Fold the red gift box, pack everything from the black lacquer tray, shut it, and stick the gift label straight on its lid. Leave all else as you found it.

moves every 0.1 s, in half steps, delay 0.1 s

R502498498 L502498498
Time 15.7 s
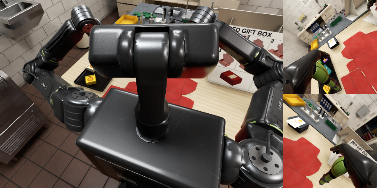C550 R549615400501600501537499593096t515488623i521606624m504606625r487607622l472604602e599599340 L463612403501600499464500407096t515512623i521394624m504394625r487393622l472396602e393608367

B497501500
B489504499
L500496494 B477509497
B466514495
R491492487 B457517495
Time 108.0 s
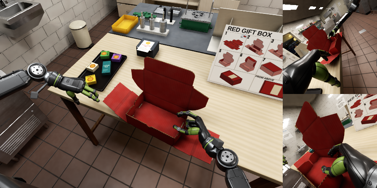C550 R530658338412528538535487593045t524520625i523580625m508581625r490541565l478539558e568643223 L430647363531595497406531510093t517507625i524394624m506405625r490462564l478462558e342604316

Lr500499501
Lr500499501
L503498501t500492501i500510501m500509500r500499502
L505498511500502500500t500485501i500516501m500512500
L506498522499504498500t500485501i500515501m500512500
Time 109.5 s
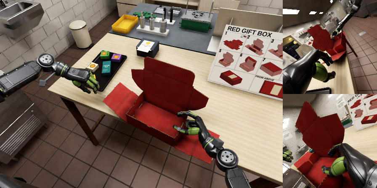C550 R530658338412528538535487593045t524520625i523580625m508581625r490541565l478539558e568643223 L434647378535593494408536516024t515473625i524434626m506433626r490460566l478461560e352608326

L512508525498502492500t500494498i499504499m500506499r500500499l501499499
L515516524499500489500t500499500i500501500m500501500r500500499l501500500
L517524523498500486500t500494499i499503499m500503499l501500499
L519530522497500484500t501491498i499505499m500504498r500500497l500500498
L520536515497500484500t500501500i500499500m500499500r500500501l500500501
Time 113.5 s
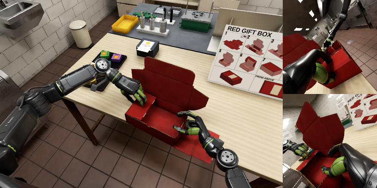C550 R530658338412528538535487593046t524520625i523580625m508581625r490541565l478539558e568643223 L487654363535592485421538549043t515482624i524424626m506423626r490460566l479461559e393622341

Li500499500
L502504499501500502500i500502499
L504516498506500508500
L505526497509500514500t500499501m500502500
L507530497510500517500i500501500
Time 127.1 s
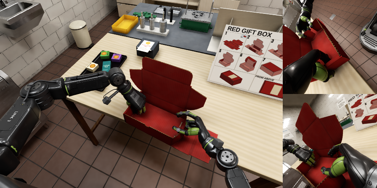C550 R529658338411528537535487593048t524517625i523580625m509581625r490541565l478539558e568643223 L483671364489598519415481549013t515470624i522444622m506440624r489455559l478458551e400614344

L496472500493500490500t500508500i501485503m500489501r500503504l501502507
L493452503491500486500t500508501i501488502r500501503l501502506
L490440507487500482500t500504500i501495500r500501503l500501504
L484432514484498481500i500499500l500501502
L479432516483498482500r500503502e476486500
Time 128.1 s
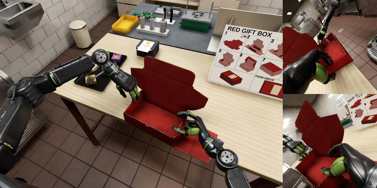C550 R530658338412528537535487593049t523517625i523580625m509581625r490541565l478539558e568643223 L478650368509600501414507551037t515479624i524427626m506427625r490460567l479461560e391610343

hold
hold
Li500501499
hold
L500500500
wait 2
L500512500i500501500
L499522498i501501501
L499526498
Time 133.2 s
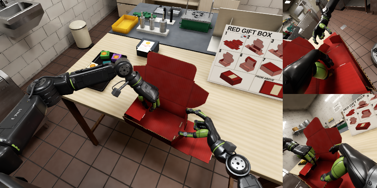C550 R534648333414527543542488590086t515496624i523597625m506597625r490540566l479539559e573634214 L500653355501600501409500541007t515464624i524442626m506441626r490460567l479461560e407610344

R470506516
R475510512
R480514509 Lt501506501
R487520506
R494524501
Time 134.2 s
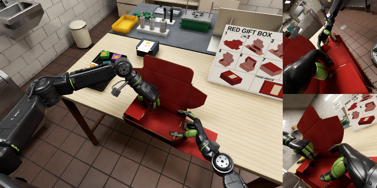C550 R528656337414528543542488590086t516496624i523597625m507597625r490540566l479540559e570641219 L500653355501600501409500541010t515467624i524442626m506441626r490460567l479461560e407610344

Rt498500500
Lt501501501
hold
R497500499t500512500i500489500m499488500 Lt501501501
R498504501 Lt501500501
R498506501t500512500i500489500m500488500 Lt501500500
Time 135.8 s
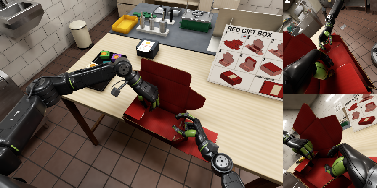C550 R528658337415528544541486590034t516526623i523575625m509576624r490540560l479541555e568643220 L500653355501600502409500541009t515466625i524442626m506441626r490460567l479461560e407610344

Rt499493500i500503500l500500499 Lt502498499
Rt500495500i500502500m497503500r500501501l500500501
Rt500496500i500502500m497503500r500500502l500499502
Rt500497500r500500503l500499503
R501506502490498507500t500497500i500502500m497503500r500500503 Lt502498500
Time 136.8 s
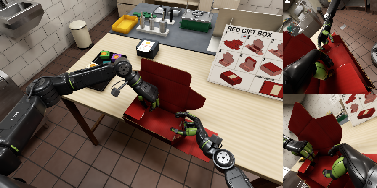C550 R527656337411526538540503591054t515512624i523582625m510580625r491541563l479540557e573635223 L500653355501600502409500541008t515465624i524442626m506441626r490460567l479461560e407610344

R503504503468500521500m497504501r500500502l500500502 L497508499
R504506505468500521500i500501500m496504500 L496514500t502499500
R504508505466500522500m495505500 L495518503
R504512505467502524500m494506500e507470521 L495522503
R503516503472500520500m493507500e504480518 L495526503t502501501
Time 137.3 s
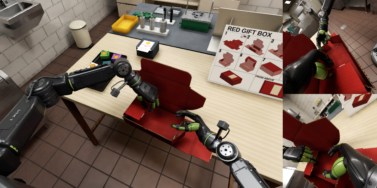C550 R528653338408520533538531587055t515511624i524582625m511580625r490541566l479540560e577624228 L499653355501600502409500541006t515463624i524442626m506441626r490460567l479461560e407610344

L495532503t503502501
Rm492508500 L496534502t503503502
Rm491508500 Lt503505502
Rm491508500 Lt503506502
Rm491509500 Lt503507502
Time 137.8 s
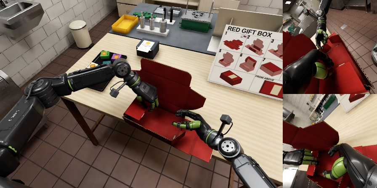C550 R529651339407517532537539584056t515511624i524583625m510580625r490541566l479540560e578621230 L499653355502600502409501541004t515461623i524442626m506441626r490460567l479461560e407611344

Rm490509500 Lt503507502
R500528500489500510500m490509500 L497520503t503508503
Rm489510500 L497496503
Rm489510500 L496472502t503509503
Rm488511500 L496452502
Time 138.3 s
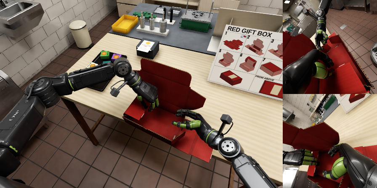C550 R529651339407517533537539584056t515511624i524583625m507579625r490541566l479540560e578621230 L499652355500600502409500541009t517466626i524442626m506441626r490460567l479461560e407610344

L499452487497494495500t499500499e479476503
Rm489512499 L498470461494482487500t498496499e454490501
Rm489513499 L495486441493472481500t498495498e433502498
L492492431492470477500
Rm490514499 L493498428492472477500
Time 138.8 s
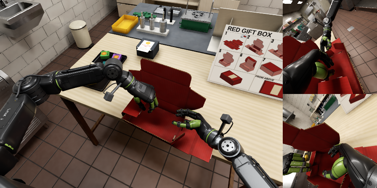C550 R529650339407517533537539584056t515511624i524583625m506580626r490541566l479540560e578620230 L498643345511599500404511527009t516465625i524442626m506441626r490460567l479461560e398607344

L497506431494474477500
Rm490514498 L500514429496474473500
L500518429498474472500
Rm490514498 L500520429499476474500
Rm490514499 L503520430499476474500
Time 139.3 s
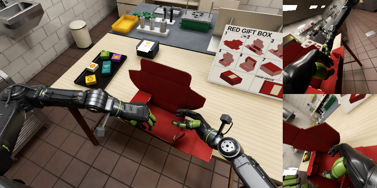C550 R528650339407517533537539584057t515511624i524583625m506582625r490541566l479540560e578620230 L497646325534594503406534502008t515465624i524442626m506441626r490460567l479461560e385613341

Rm490514499 L506522431498474472500
Rm491514499 L506520433498474472500
Rm491514499r500499500 L504514452499480478500
Rm491514499 L504506480501490488500
hold
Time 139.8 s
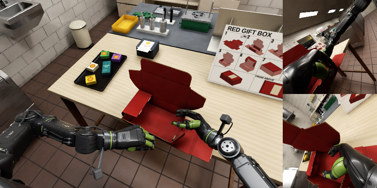C550 R528650339407517533537539584057t515511624i524583625m506582625r490540566l479540560e578620230 L498650309553584511418554483008t515465624i524442626m506441626r490460567l479461560e384640331

Rm491514499
hold
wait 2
Rm491514499 L502502508
L502504510
L504502509
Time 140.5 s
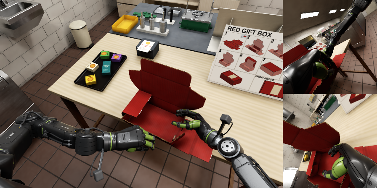C550 R528650339407517533537539584057t515511624i524583625m506583626r490540566l479540560e578620230 L498650309553584512418554483008t515465624i524442626m506441626r490460567l479461560e384641330

hold
hold
hold
Rm492514498 L518534509e505514491
L531566514e511530482
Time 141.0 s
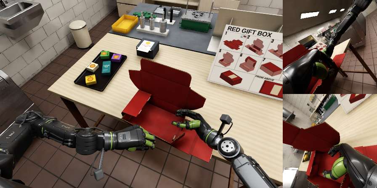C550 R528650339407517533537539584057t515511624i524583625m506583626r490540566l479540560e578620230 L499651310553584512418555483008t515465624i524442626m506441626r490460567l479461560e384641330

Rm492513498 L536574516499500498500e511538477
Rm491514499 L534564517498500496500e512532479
L528532527
L523502536
L521490536
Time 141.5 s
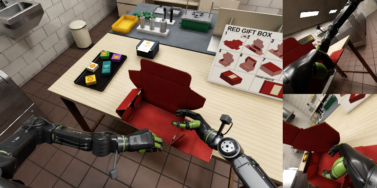C550 R528650339407517533537539584057t515511624i524583625m507583625r490540566l479540560e578620230 L507664315555583511419556483008t515465624i524442626m506442625r490460567l479461560e387647326

L520492533
L517494532
L516494530m500499500
R502534499m490514499 L511496519
Rm490513499 L505500511
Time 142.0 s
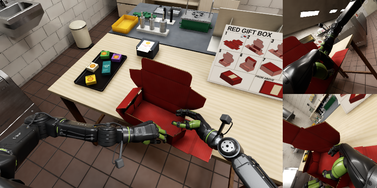C550 R528650339407517533537539584058t515511624i524583625m507584625r490540566l479540560e578620230 L511662322554583511419556483006t515464624i524442626m506445624r490460567l479461560e391643330

Lm500495502
Rm490511499 Lm500494502
R501534497488498508500t500503500i500498500m495502500 Lm500493502
R504538498498490505500t500507500i500497500m498499500l500500499
R505542497509482505500t501516499i500493500m499493499r500500498l500500498 Lm500492503
R505540496514480502500t501523496i499488499m498491498r500500497l500500497 Lm500492503
R505536496517482499500t500496500i500501500m498503500r500500501l500499501 Lm500491503
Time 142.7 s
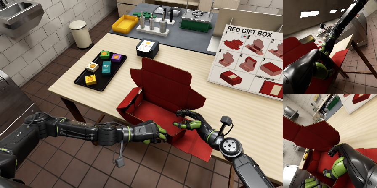C550 R529652339406517528533532589047t515517624i524580625m510578625r490540566l479540559e577626230 L511662322555583511419556483006t515464624i524442626m506445624r490460567l479461560e391643330

R500534496517484494500m497507501r500500502l500500501 Lm500491503
R497532495518486492500m496509502r500500502l500500502 Lm500492503
R498530496517490490500m494506501
R497528495517494490500m493504501
R497528495517498490500
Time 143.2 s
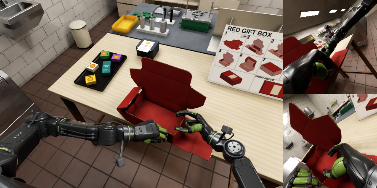C550 R530656338405522521522506597052t515514624i524580625m511581625r490540566l478539559e572636229 L512662322555583511419556483009t515464624i524442626m506439626r490460567l479461560e391643330

R497528497515500491500m493501500 Lm500497501
R497526497506500495500t496498500m493499500
Rt492497500m493499500 Lm500498501
Rt489496500m494499500
Rt488495500m494498500 Lm500499500
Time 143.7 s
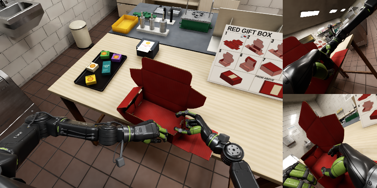C550 R530657337407527523521491597050t523517624i524580625m507583626r490540566l478539559e569640228 L512662322555583511419556483009t515464624i524442626m506439626r490460567l479461560e391643330

Rt490499500i500497500m498495500
R497526499495506503500t493507499i500496500m500496499r500501499l500500499 Lm501500500
R496526500496514502500t495516497i499492499m500493498r500500497l500500497
R494524501496518502500t494520496i499491499m499491498l501500497 Lm500501500
R494520501496518502500t493511498r500500497
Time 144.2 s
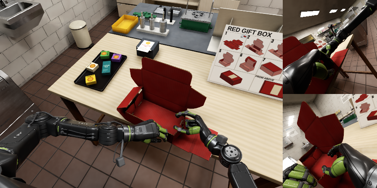C550 R529657338408527529527490596037t523524623i523575625m508579624r491540564l478539558e569641227 L512662322555583511419556483009t515464624i524442626m507440626r490460567l479461560e391643330

R497520499496512502500t493501500i500498500m498494500r500500497l501501498
Rt493493502i501502501m498497501l501501498 L500500500
Rt493491502i501504501m498499501r500500497l500500498 L494500492
Rt493491502i501504501l500500498 L487498482
Rt492491501i500503500m498500500r499501499 L477494480m500501499
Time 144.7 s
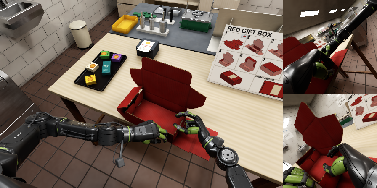C550 R529658339410527535534490594031t523528623i524573625m508576625r491540560l479540555e570641224 L511663321554583511419555482008t515464624i524442626m507441626r490460567l479461560e391643330

Ri500502500l500500501 L466486485499502503500
Rt492491501i500502500r499501502l500500502 L438470500499508507500
Rm498500500r500500503l500500503 L413456516499514512500
L400448527499516512500
Rt492491501r500500502l501499502 L405450528496516511500
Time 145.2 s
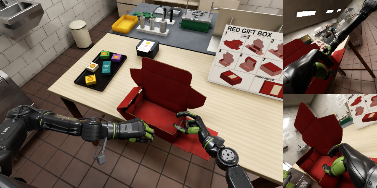C550 R529658339410527535534490594035t523526624i524576626m509576625r490540562l478540556e570641224 L495656321550586508415551488008t515464624i524442626m507442625r490460567l479461560e378634332

Rm498501501r500500502 L427462532497514508500
L448474535499514503500
R496520495l500500501 L460480536498512501500
Rr500500501 L463482539498510501500e476410496
L468484537500508500500e482428495
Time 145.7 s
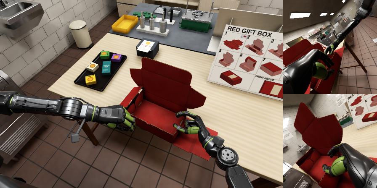C550 R529657339411527535534491594036t523526624i524576626m509577626r490540564l479539558e570640224 L478648329547588500412547499008t515464624i524442626m507442625r490460567l479461560e360608332

Ri500501500 L475488536501504502500e482468491
L479492532501506502500
L479494527501508502500
L479494525500508500500
L479492525500506500500
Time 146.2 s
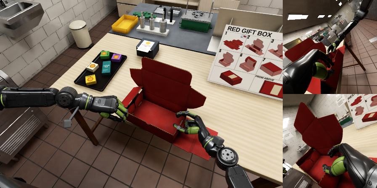C550 R529657339411527535534491594036t523526624i524577626m509577626r490540565l479539558e570640224 L471645337546589497411546506008t515464624i524442626m507442625r490460567l479461560e355601329

L470490540501510502500
L455484565499518503500
L454482587500524500500
L477488599502530495500
L504494599503532492500e576520551
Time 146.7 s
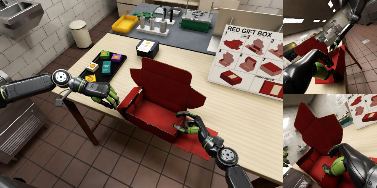C550 R529657339411527535534491594036t523526624i524577626m509577626r490540565l479539558e570640224 L462641353546588490414547519008t515464624i524442626m507442625r490460567l479461560e354606327

L521498594503530492500e596524555
L529498586506528493500e606532548
L521502554503518497500e580526531
L509504520
L501500502
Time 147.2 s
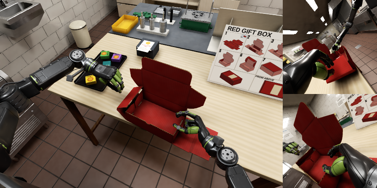C550 R529658339411527535534491594037t523525624i524577626m509576626r490540565l479539558e570640224 L466640373549585480425553539008t515464624i524442626m507442625r490460567l479461560e376613339

hold
L500498500500500500500
hold
Lt500501500i500499500
L501500497t499509502i501489502m500494502r500500502
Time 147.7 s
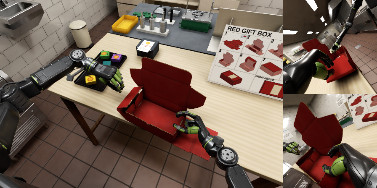C550 R529658339411527535534491594037t523525624i524577626m509577626r490540565l479539558e570640224 L466640373549585481425553539008t515464624i524442626m507442625r490460567l479461560e377613339

Lt499525503i500473503m500482504r500502517l501503508
Lt500538501i499466501m499468503r498481546l500494533
Lt501537498i498467498m497459499r497444552l496465548
Lt501526495i497477495r498438537l491436535
Lt500513497r499451511l494442511
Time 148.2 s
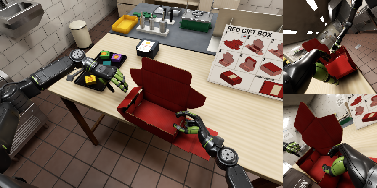C550 R529658339411527535534491594037t523525624i524577626m509577626r490540565l479539558e570640224 L466641373549585481425553539084t515503626i523403627m505405628r487429620l478446603e377614339

Lm500494498r500479499
Lm500498499r500491498l500490496
Li500499500l500496498
L512508497499500498500l500497499
L534532493497502495500r500499500l500497499
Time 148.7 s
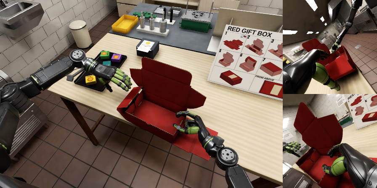C550 R529658339411527535534491594037t523525624i524577626m509577626r490540565l479539558e570640224 L466641373549585481425553539096t515512623i521394624m504394625r487394622l472398603e377613339

L548550489497504493500e539546499
L545554488497504495500
L538548487497504495500
L533534485497504495500
L530518484500504496500
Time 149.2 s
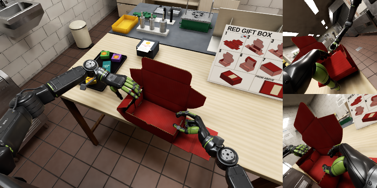C550 R529658339411527535534491594037t523525624i524577626m509577626r490540565l479539558e570640224 L478653370553581476429558540096t515512623i521394624m504394625r487393622l472396602e386623339

L530500484502504499500
L529486482502504504500
L531482481503506507500
L526486484
L514492491503502503500
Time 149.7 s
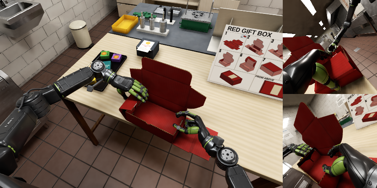C550 R529658339411527535534491594037t523525624i524577626m509577626r490540565l479539558e570640224 L486652366550583475430556544096t515512623i521394624m504394625r487393622l472396602e392624340

hold
L499498498500500500500
hold
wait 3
L500500496501500502500t500495501i500515501m500511500r500511500l500508504
L501500493502500504500i500517501m500512500r500512500l500509505
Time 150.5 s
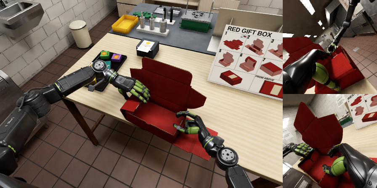C550 R529658339411527535534491594037t523525624i524577626m509577626r490540565l479539558e570640224 L486652365550583476430555545096t515513623i521394624m504394625r487393622l472396602e392623340

L505500491503500505500i500514501m500512500r500511500l500507504
L509500491505500506500i500512500m500512500r500511500l500505502e503486505
L510502493506500508500t501498501i500513500m500512500r500512500l500509503
L508502494507500510500i500512500m500512500r500511500l500509502
L508504494509500514500i500499500m500512500r500512500l500515502
